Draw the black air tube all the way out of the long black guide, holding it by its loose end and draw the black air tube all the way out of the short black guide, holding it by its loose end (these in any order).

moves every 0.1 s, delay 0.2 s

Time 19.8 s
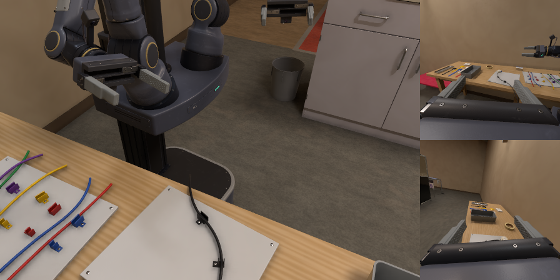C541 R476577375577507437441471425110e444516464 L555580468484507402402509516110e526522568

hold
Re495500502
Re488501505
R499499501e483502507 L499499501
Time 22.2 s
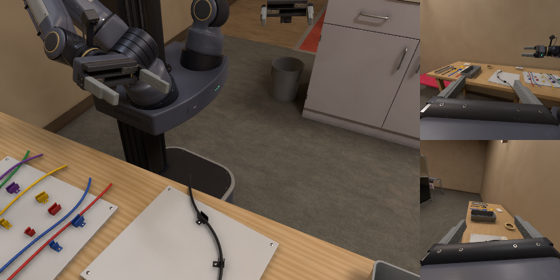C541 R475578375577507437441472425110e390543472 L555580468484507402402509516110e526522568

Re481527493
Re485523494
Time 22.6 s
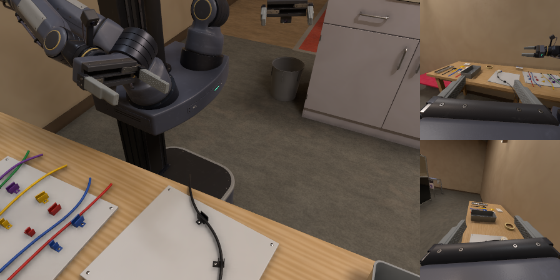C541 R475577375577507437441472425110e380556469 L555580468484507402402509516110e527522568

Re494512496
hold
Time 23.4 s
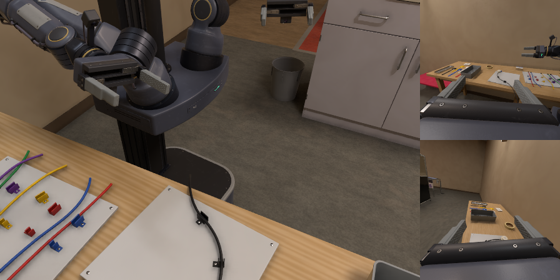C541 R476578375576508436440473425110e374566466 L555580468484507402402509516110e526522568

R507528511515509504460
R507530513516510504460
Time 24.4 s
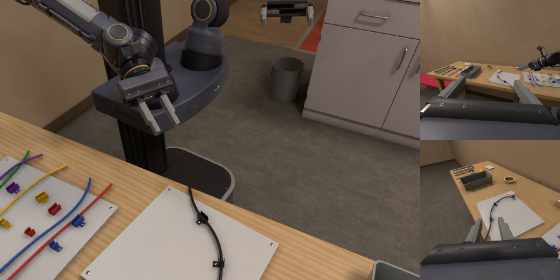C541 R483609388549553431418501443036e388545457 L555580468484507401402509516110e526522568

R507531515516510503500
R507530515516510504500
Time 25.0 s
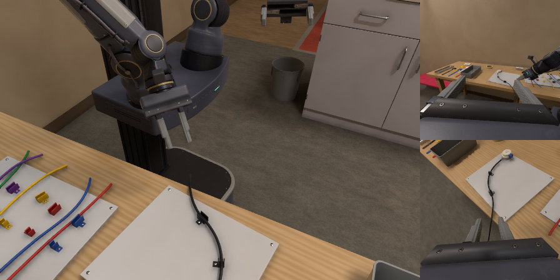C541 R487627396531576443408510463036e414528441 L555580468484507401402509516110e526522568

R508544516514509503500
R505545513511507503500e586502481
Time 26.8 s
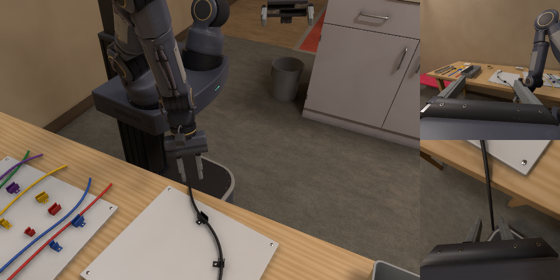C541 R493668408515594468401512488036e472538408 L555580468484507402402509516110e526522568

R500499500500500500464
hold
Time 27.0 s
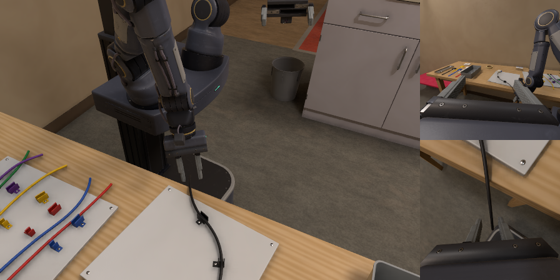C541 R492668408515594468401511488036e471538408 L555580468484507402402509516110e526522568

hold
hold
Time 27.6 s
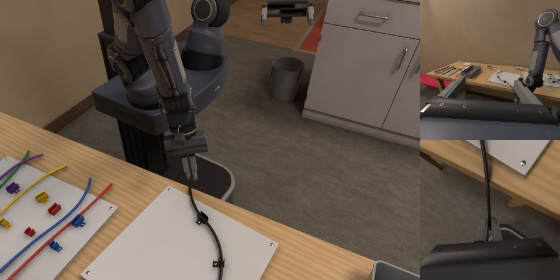C541 R493668408515594469401511488005e471538408 L555580468484507402402509516110e526522568

hold
R499491501
R498476501e476477522
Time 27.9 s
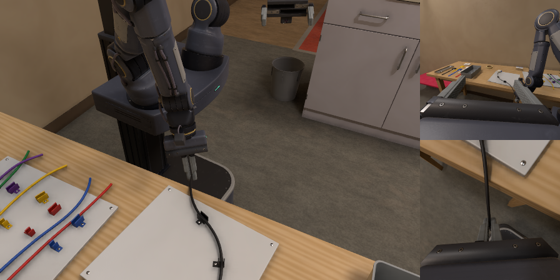C541 R493668408515594469401511488005e471538408 L555580468484507402402509516110e526522568

R497466500
R498462500
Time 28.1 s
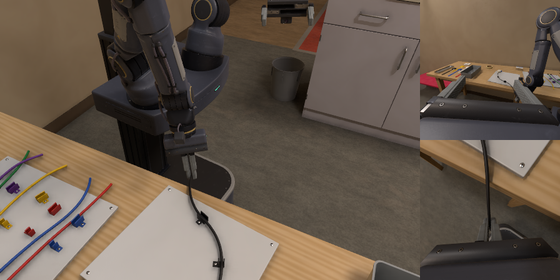C541 R492666408515594469401511488005e471537409 L555580468484507402402509516110e526522568

R499462501
R499463500
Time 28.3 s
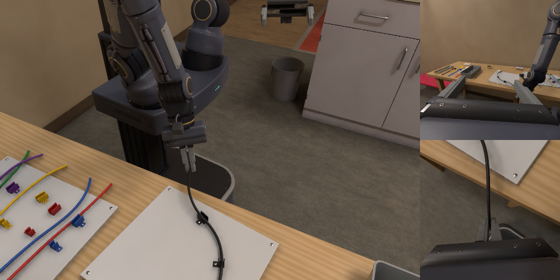C541 R492658408515594468401511488005e463530416 L555580468484507402402509516110e526522568

R498464498500499500500
R496463497
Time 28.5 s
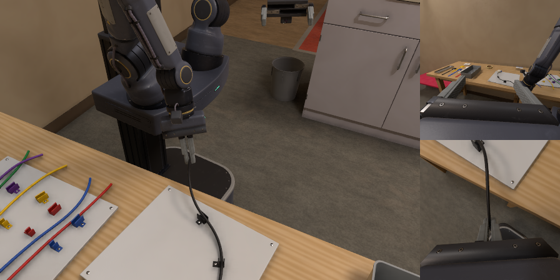C541 R492650408515594468401512488005e455524426 L555580468484507402402509516110e526522568

R496458494
R495452491501499500500
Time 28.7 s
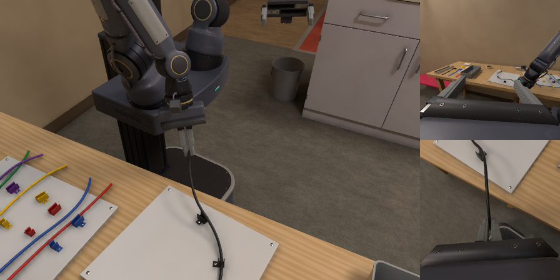C541 R492642407515594468402512487005e444521432 L555580468484507402402509516110e527522568

R492451488501498500500
R489452486502497500500
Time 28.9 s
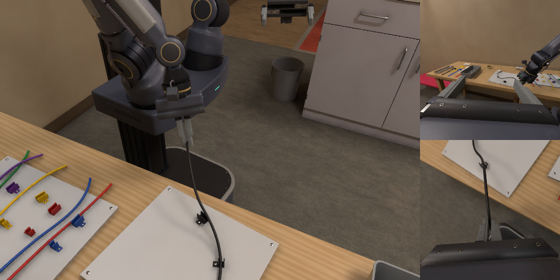C541 R491635406515594468402512487005e433521439 L555580468484507402402509516110e527522568

R484455483502497501500e463514515
R481458481502497501500
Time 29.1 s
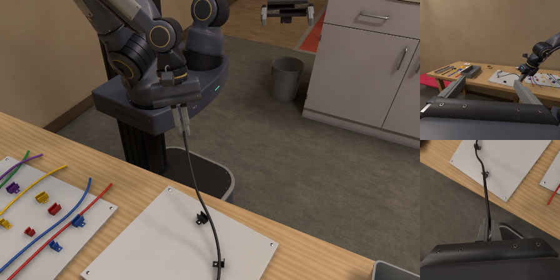C541 R489622403516594470402512486005e422523444 L555580468484507402402509516110e527522568

R480466481501497501500
R481473483501498501500
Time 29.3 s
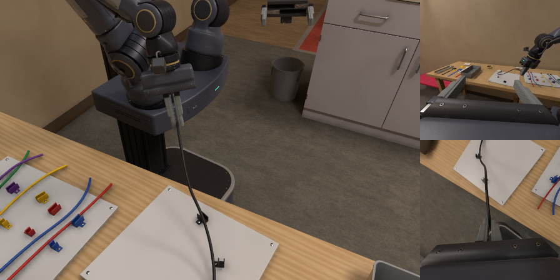C541 R485613399517594472402512483005e413526448 L555580468484507402402509516110e527522568

R487484489
R495494496500499500500
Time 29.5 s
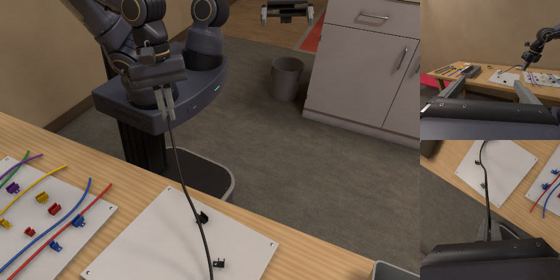C541 R481606395517595473403512481005e408529450 L555580468484507402402509516110e526522568

hold
hold
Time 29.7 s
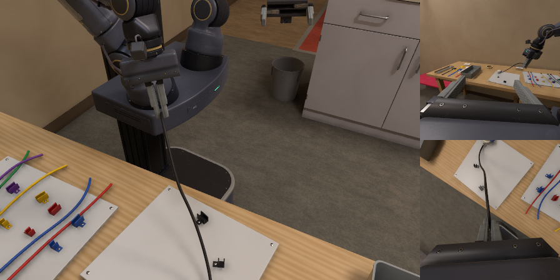C541 R479604393517595474403512481005e406530451 L555580468484507402402509516110e526522568

hold
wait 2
R500500501
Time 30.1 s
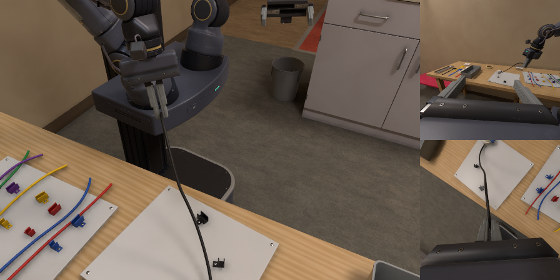C541 R479604393517595474403512480005e406530451 L555580468484507402402509516110e526522568

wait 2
R487506498
R472513496501499500500
R462522497501498500500
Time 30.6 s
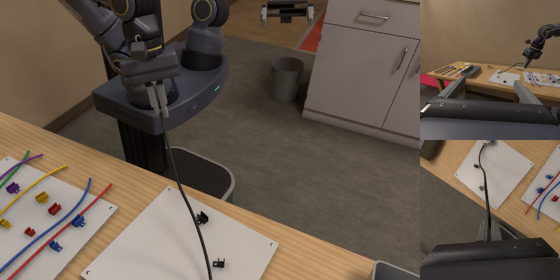C541 R479604393517595474403512480005e406530451 L555580468484507402402509516110e526522568

R461528498501498501500
R464536501501498501500
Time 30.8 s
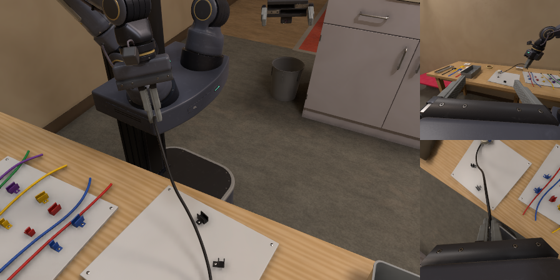C541 R474606392518595475403513480005e404531453 L555580468484507402402509516110e526522568

R472541505501498501500
R480546509501498501500
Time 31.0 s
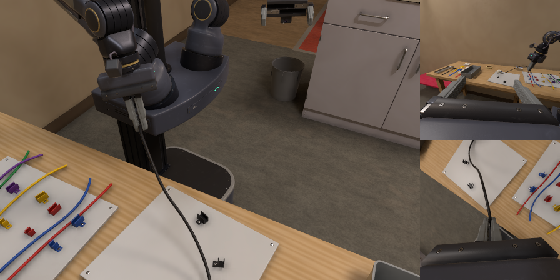C541 R465612391518595476403512478005e400533456 L555580468484507402402509516110e526522568

R487548510502498501500
R494547510
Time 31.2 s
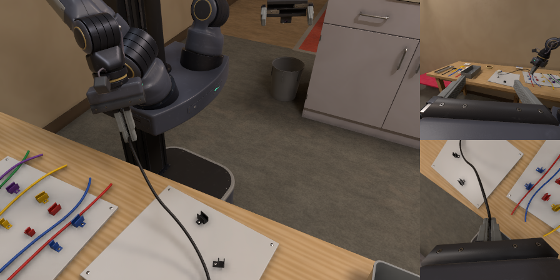C541 R459621392518596477403512477005e400534458 L555580468484507402402509516110e526522568

R499546511501499500500
R502534509501499500500
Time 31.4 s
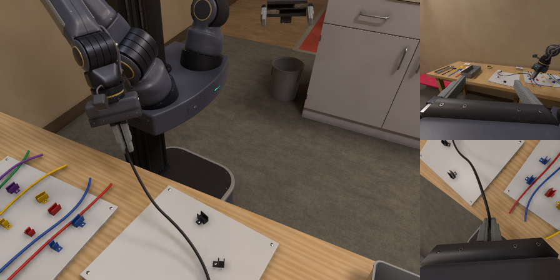C541 R456632394518596478404512476005e403532455 L555580468484507402402509516110e526522568

R502523505
R501519503e526495473
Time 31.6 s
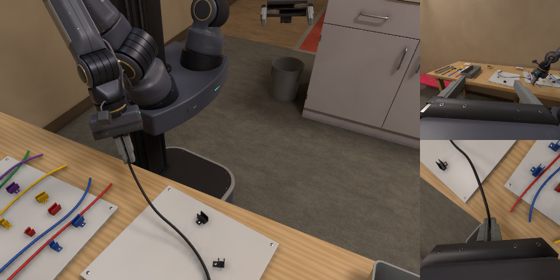C541 R456640396518596479404512475005e411528448 L555580468484507402402509516110e526522568

R501517502e519499476
R500513502e514501482
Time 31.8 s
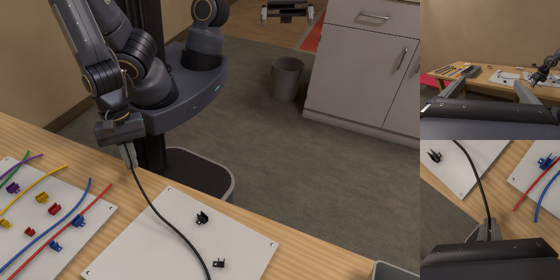C541 R457647398518596480404512475005e418525442 L555580468484507402402509516110e526522568

R499507501
hold
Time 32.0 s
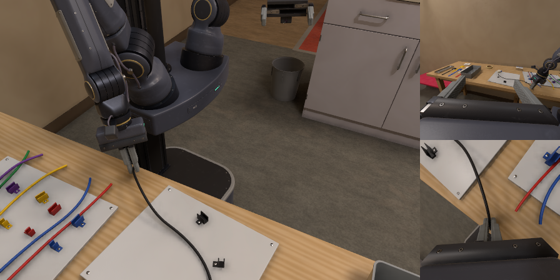C541 R457651398518596480404513475005e422525437 L555580468484507402402509516110e526522568

hold
hold
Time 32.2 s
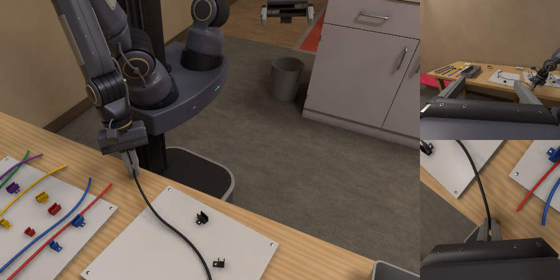C541 R457653398518596480404513475005e424525434 L555580468484507402402509516110e526522568

R500500501500499500517
hold
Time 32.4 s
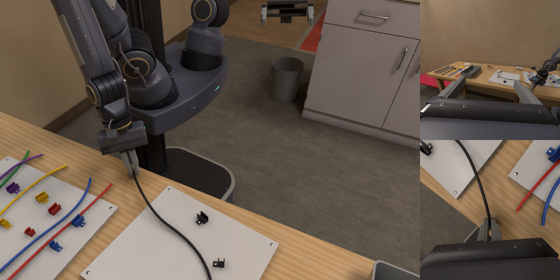C541 R457653398518596480404512475005e424525434 L555580468484507402402509516110e526522568

hold
hold
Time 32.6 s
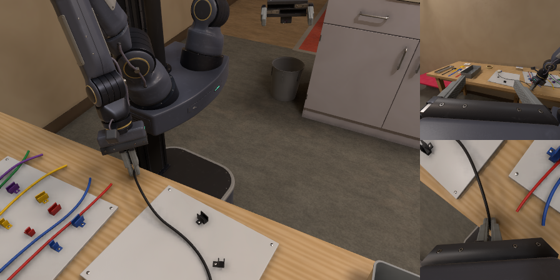C541 R457653398518596480404512474005e424526434 L555580468484507402402509516110e526522568

hold
hold
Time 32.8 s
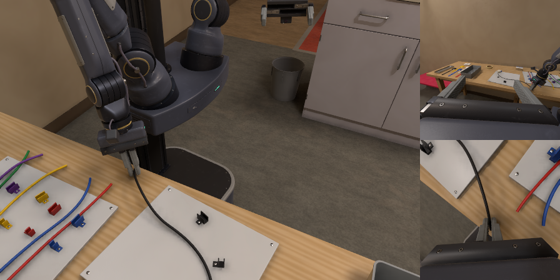C541 R457653398518596480404512474013e424526434 L555580468484507402402509516110e526522568

R499498500
R499494500
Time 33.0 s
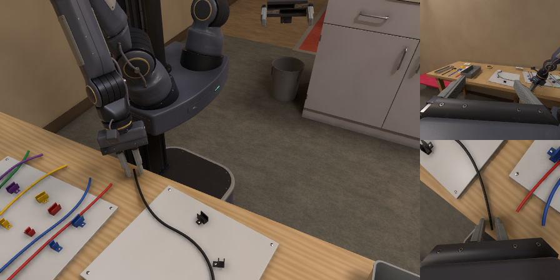C541 R457653398518596480404512474022e424526434 L555580468484507402402509516110e526522568

R499490501
R500488502
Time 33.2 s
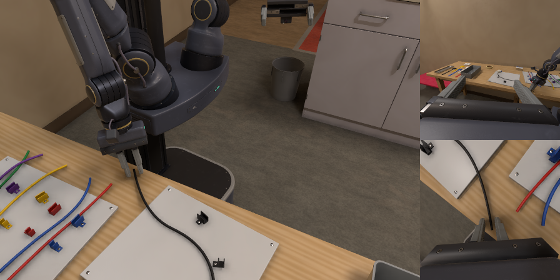C541 R457653398518596480404512474022e424526434 L555580468484507402402509516110e526522568

R500487502
R500487501
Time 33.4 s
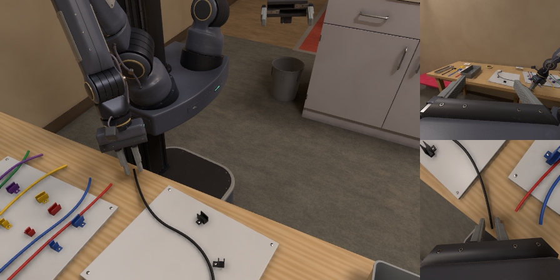C541 R457650398518596480404512474022e422525437 L555580468484507402402509516110e526522568

R499486501500500500540
R498476503500500500540
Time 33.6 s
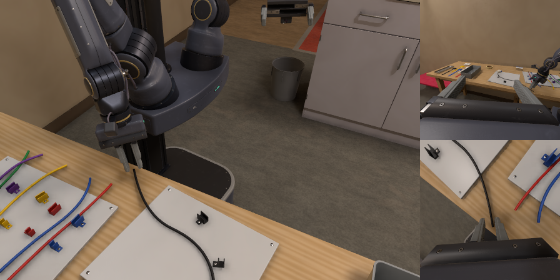C541 R457648398518596480404512474022e420525441 L555580468484507402402509516110e526522568

R496463504500500500540
R494458505499501500540
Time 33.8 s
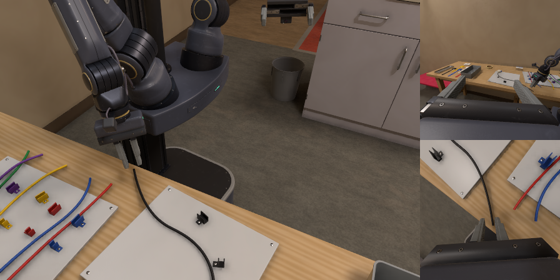C541 R457644399518597481404512474022e415526445 L555580468484507402402509516110e526522568

R494461506500500500540
R496475506501500500540
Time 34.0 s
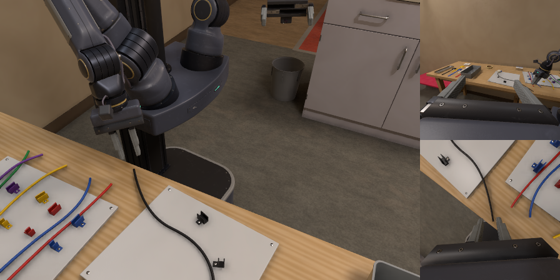C541 R456635399518596480404512474036e406530454 L555580468484507402402509516110e526522568

R499488503501500500540
R500498501500500500538
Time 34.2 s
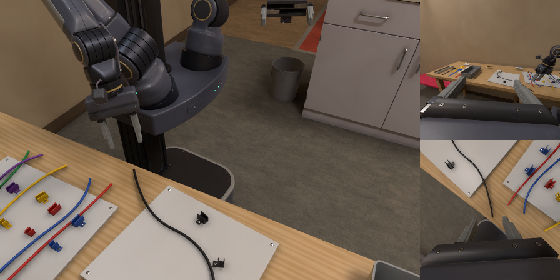C541 R454628401517596480404512474064e398535463 L555580468484507402402509516110e526522568

hold
hold
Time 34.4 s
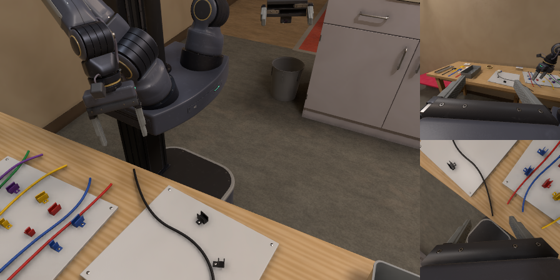C541 R454627401517596480404512475093e396537465 L555580468484507402402509516110e526522568

hold
hold
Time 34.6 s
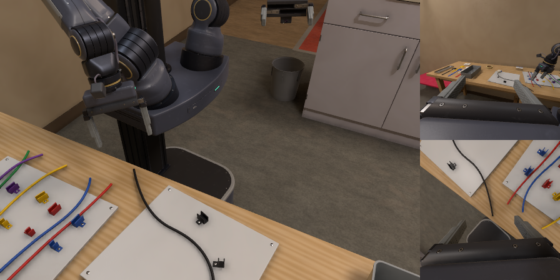C541 R454627401517596480404512475110e396537465 L555580468484507402402509516110e526522568

hold
hold
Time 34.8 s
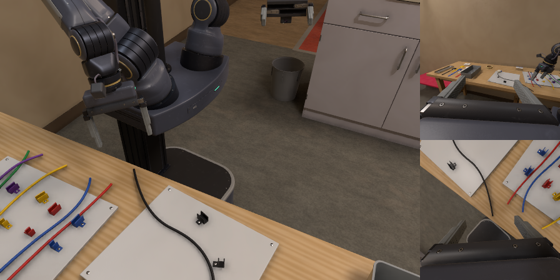C541 R454627401517596480404512475110e396537465 L555580468484507402402509516110e526522568

hold
hold
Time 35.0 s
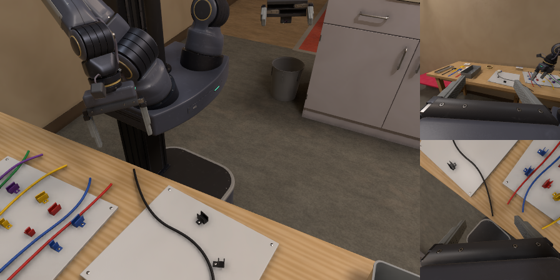C541 R454627401517596480404512475110e396537465 L555580468484507402402509516110e526522568

hold
hold
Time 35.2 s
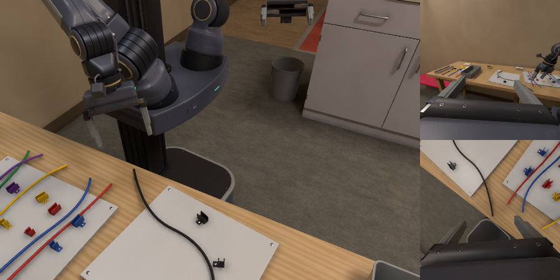C541 R454627401517596480404512475110e396537465 L555580468484507402402509516110e526522568

done
